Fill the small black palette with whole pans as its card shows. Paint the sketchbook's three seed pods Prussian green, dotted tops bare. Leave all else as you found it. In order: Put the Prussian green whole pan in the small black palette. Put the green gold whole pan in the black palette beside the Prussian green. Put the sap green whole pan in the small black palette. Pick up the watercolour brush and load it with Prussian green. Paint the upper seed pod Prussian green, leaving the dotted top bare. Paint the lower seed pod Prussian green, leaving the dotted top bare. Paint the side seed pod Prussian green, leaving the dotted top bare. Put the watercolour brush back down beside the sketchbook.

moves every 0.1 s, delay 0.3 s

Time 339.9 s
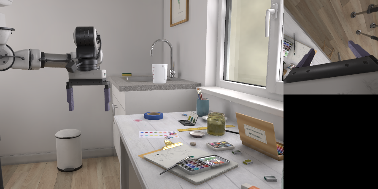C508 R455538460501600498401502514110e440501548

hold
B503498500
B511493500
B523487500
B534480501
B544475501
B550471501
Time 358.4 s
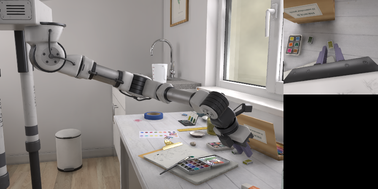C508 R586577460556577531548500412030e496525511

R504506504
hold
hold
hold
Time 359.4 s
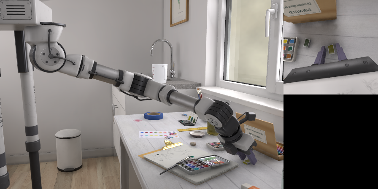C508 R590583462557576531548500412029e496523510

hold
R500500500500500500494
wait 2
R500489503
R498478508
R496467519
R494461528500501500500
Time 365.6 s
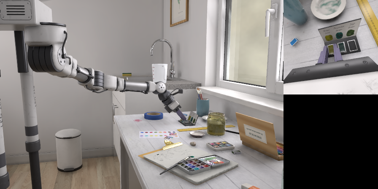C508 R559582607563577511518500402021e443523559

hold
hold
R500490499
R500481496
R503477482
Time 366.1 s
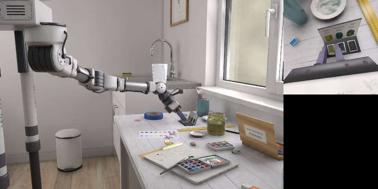C508 R559582607563577511518500402024e443523558

R506481465
R510488453
R510495448
R511498446500501500500
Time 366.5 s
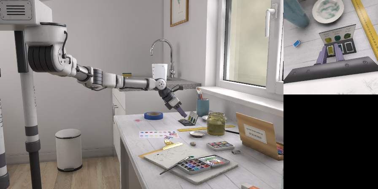C508 R559576604563577512518500402024e440520560

R510500447
R510501447
R511500446499501500500
R511500446
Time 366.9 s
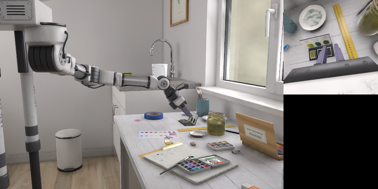C508 R563572583563577512517500402024e437517562

R510500446500501500500
R510500447
R510500447500501500500
R511500447
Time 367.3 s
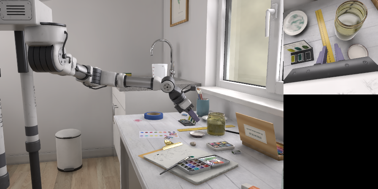C508 R567572560563577510516500401024e440519561

R511500446500501500500
R511500446
R510500447500501500500e525503488
R510500447
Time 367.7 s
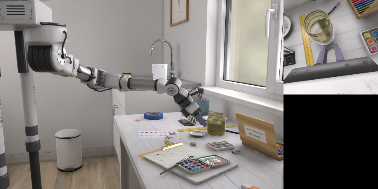C508 R571572538564577510515500401024e447521557

R510500447500501500500
R510500446
R510500448
R509500453
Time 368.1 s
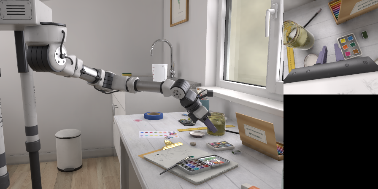C508 R575572515564577509514500401024e458523552

R508500460500501500500
R506500470
R504500480
R502500491
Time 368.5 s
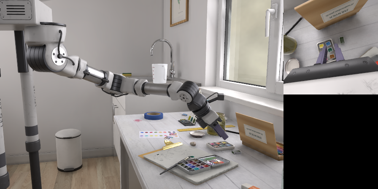C508 R579572493564577509513500401024e470526543

hold
R500500500
hold
hold
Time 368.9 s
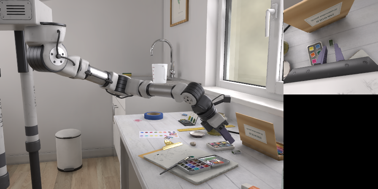C508 R581572484564577508513500401024e475526538

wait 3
R506507501500500500509
R512514502
R515519503500501500500e506503493
R515519502e506503492
R513516502e505504493
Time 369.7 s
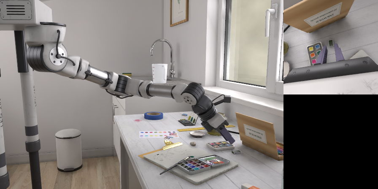C508 R582573484564577508513500401024e475527538

R509512501e504504494
R505507501e502502497
hold
hold
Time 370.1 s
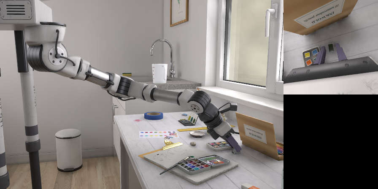C508 R588582485564577508512500401033e479529534

hold
R500500500500500500481
hold
hold
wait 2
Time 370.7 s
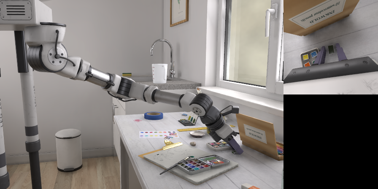C508 R589583485564577508512500401033e479529534

hold
R500500500500500500494
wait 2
R499490503
R498479508
R495468518
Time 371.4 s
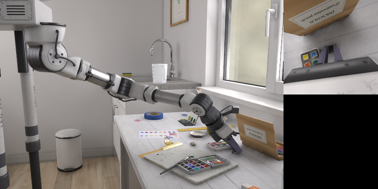C508 R589583485564577508512500401018e479529534

R493463526
R491461533500499500500
R490463537
R489469541
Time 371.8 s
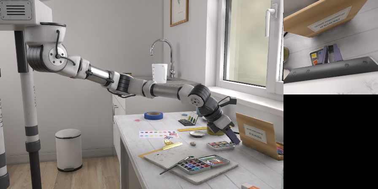C508 R587571492564576508512500401018e476523540

R489475545
R487483548500499500500
R486490550
R486496551500499500500e471494517
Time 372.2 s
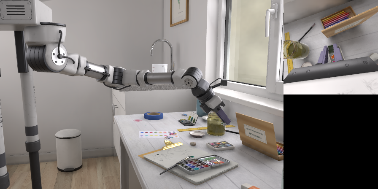C508 R583558506564576508513500401018e469518547

R487499552500498500500
R486500552
R486500551500499500500
R486500552
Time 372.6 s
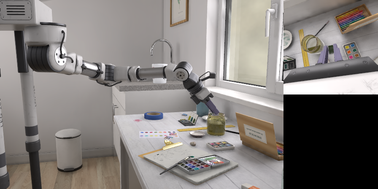C508 R578555527564576509514500401018e458515555

R486501552500499500500
R486503552
R486506550500498500500
R487513548
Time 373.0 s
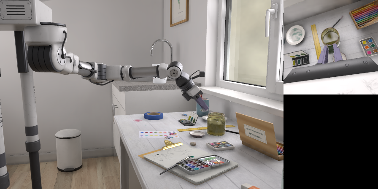C508 R572555550564576510515500401018e447514560

R487520547
R488528543
R489533538500499500500
R492534530
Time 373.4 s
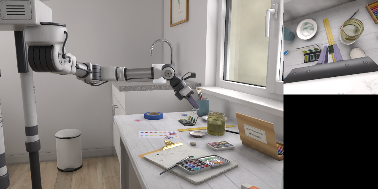C508 R567558571564576511517500402018e440515562

R493530525
R495523518
R497515511
R499507505
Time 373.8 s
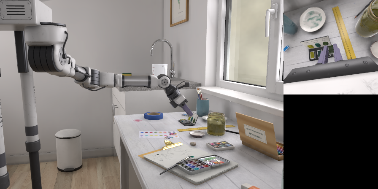C508 R563573587564576512518500402018e437522560

hold
R500500500
hold
hold
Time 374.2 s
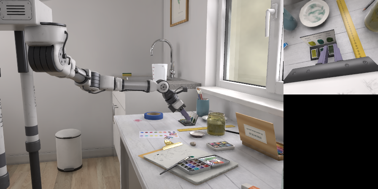C508 R562577590564576512518500402018e438524559

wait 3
R500504500
R499507500
R499508500
R499506500
R500505500
R500504500
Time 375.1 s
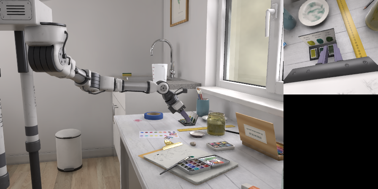C508 R562579590564576512518500402018e438524559

R500504500
R500503500
R501502500
R501502500
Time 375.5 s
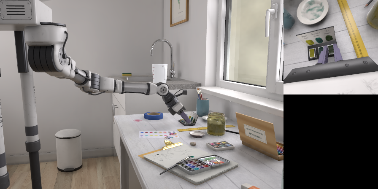C508 R562581590564576512518500402018e438525559

hold
R501502499
hold
hold
R501502499500501500510
R501502499500501500506
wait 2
